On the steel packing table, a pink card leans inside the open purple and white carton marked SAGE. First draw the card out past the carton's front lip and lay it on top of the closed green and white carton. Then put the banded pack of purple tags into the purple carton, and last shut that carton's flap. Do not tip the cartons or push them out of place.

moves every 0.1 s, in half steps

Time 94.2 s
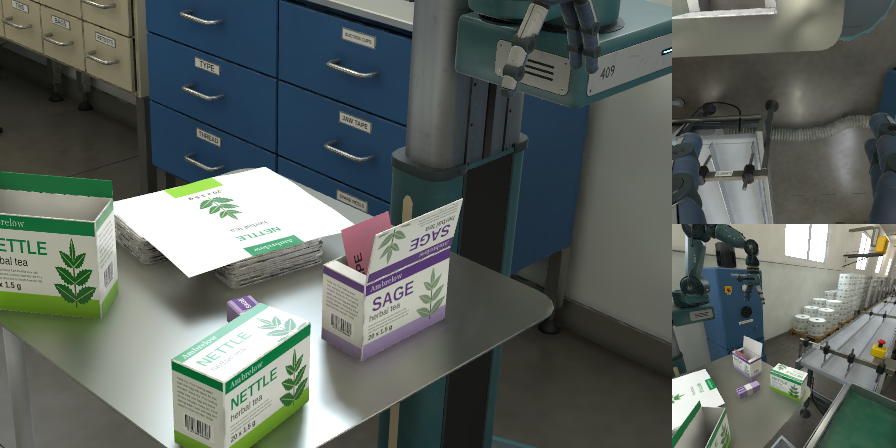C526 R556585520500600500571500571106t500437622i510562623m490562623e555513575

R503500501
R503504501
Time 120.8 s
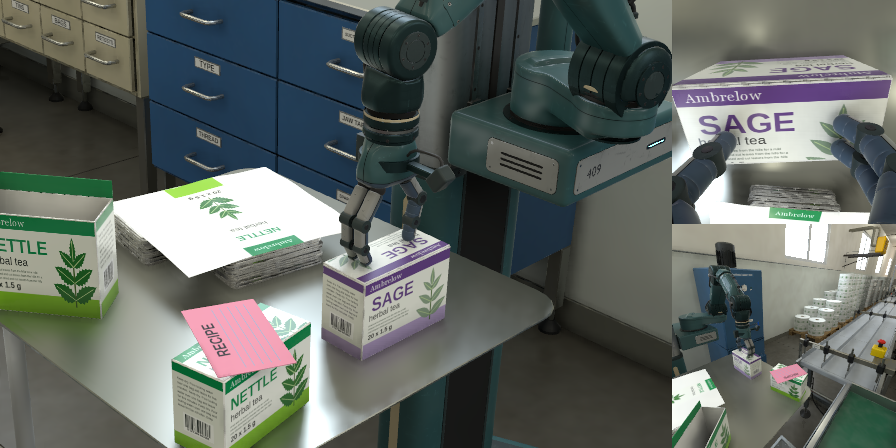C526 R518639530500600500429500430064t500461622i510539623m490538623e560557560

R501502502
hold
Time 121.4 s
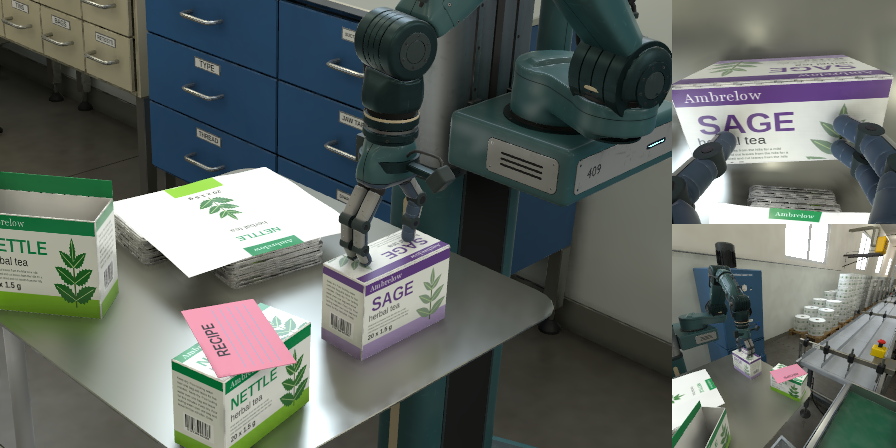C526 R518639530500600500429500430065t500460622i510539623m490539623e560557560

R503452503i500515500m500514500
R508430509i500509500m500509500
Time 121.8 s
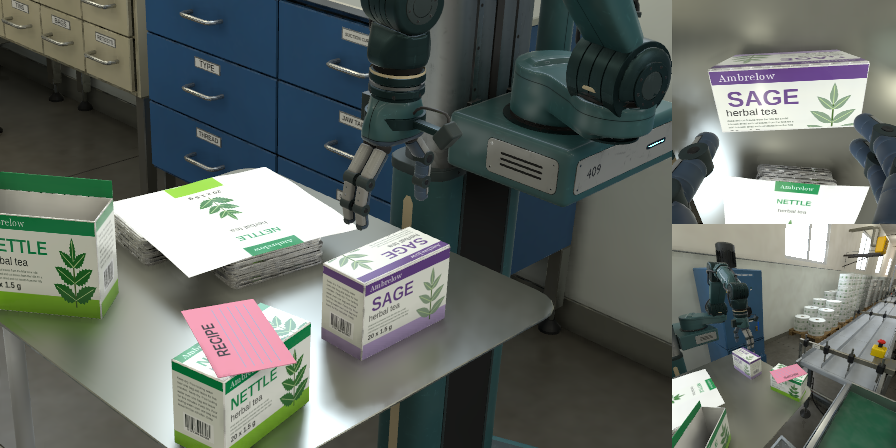C526 R519625532500600500429500430090t500448622i510552623m490552623e565553564

R531426543
R534438544
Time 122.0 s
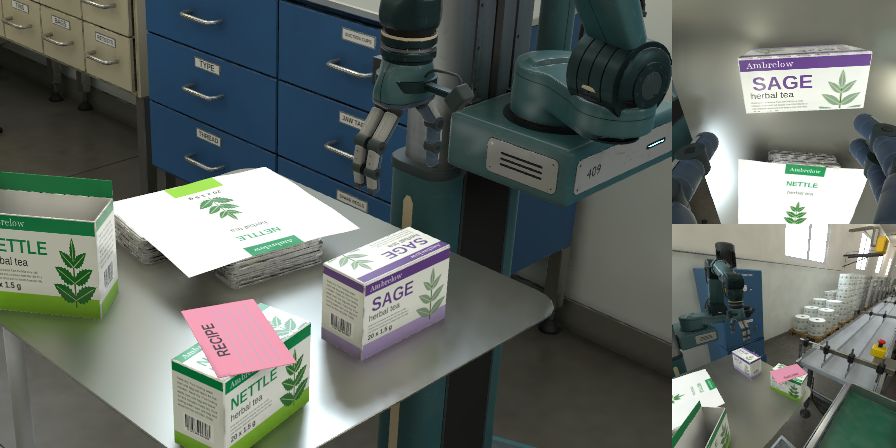C526 R522617537500600499429499430090t500448622i510552623m490552623e570550568

R531448541
R525460533
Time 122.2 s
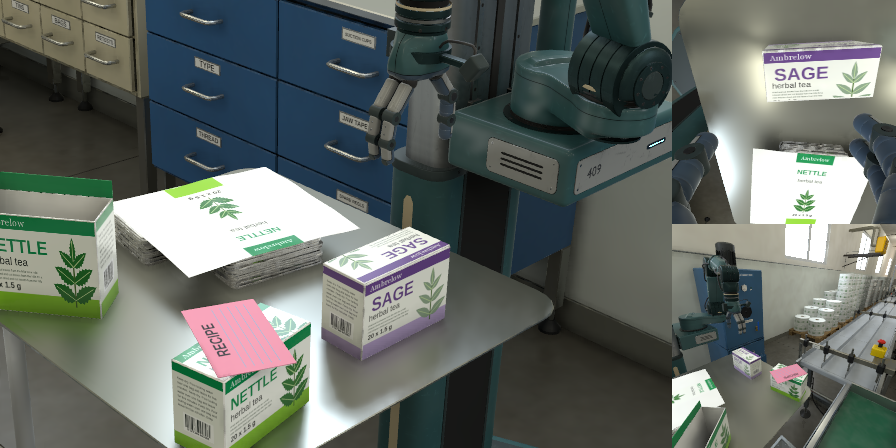C526 R526611541500600499429499430090t500448622i510552623m490552623e575548572

R517472525
R510484513
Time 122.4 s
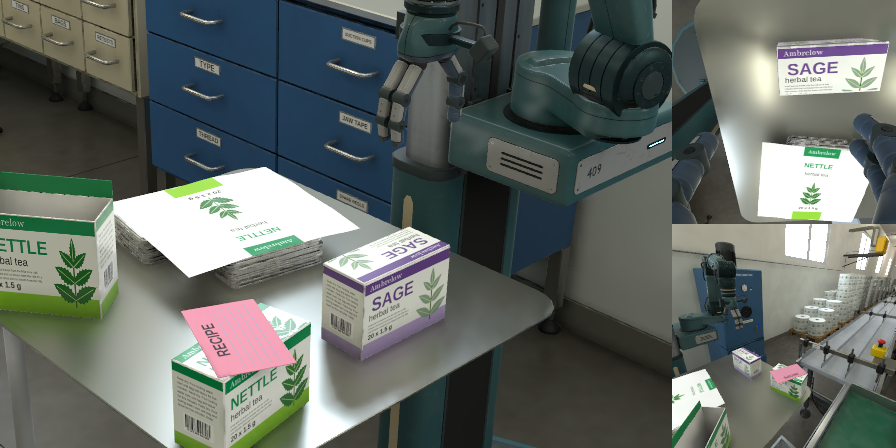C526 R528608544500600499429499430090t500448622i510552623m490552623e577547573

hold
hold
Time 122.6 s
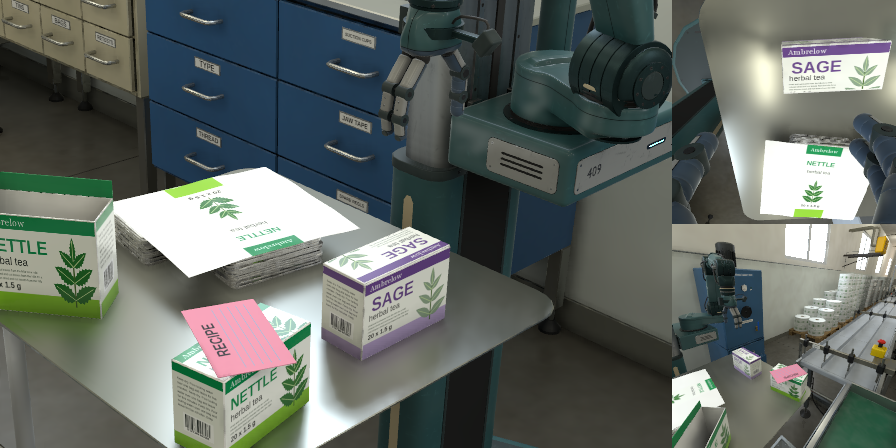C526 R528607545500600500429500430090t500448622i510552623m490552623e578547574

hold
hold
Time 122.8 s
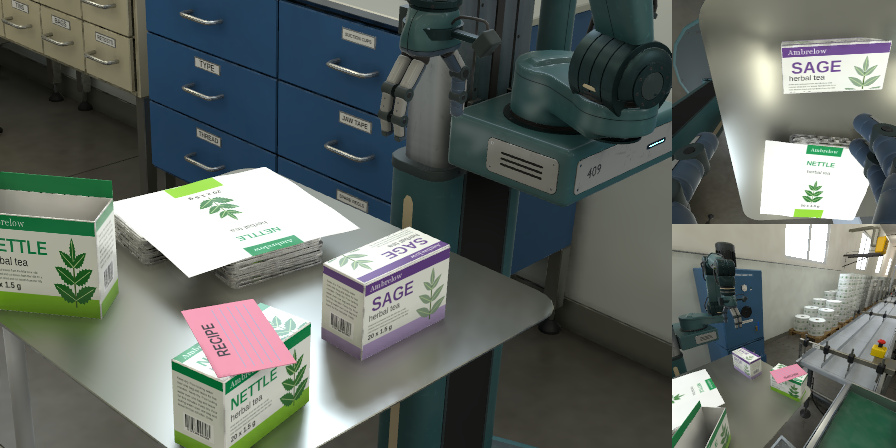C526 R528607544500600500429500430090t500448622i510552623m490552623e578547574

hold
R498500501
hold
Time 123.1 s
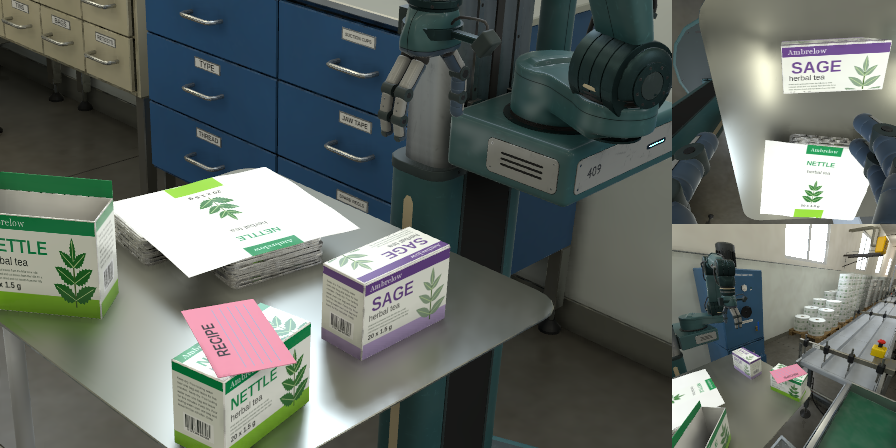C526 R528607544500600500429500430090t500448622i510552623m490552623e577547574

hold
hold
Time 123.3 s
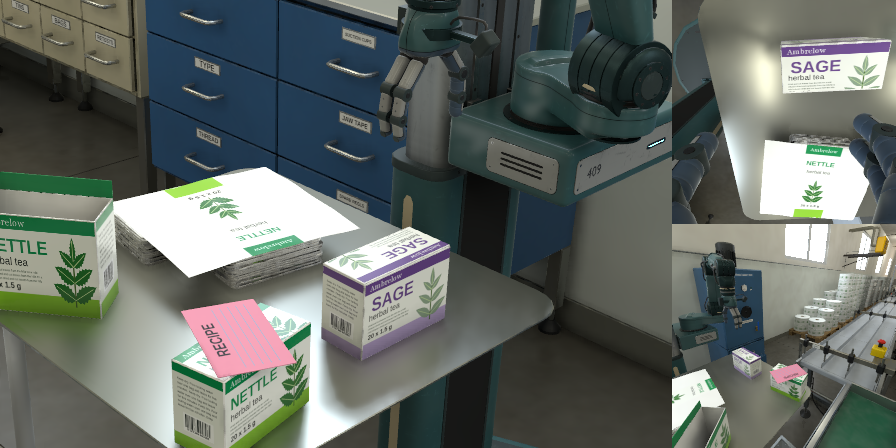C526 R528607544500600500429500430090t500448622i510552623m490552623e577547574

R501500502
hold
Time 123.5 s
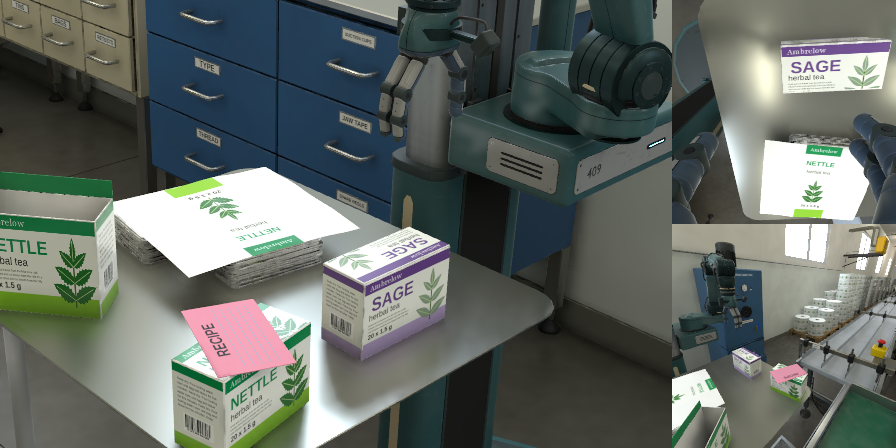C526 R528607544500600500429500430090t500448622i510552623m490552623e577547574

hold
hold
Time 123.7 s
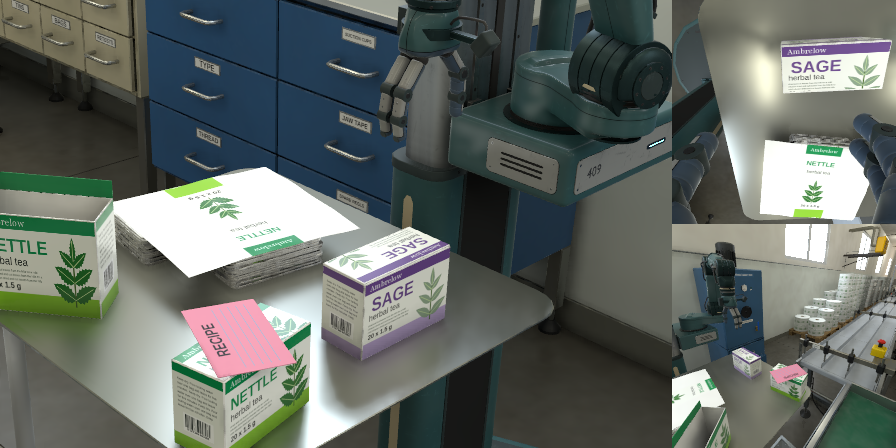C526 R528607544500600500429500430090t500448622i510552623m490552623e577547574

hold
hold
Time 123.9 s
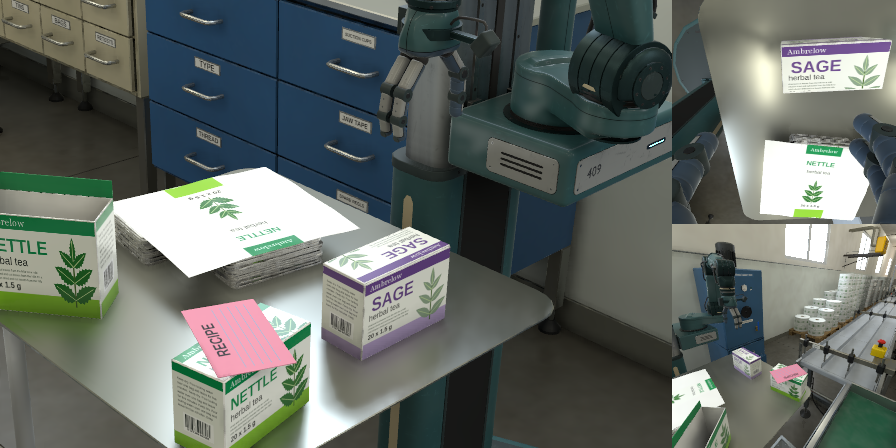C526 R528607544500600500429500430090t500448622i510552623m490552623e577547574

done
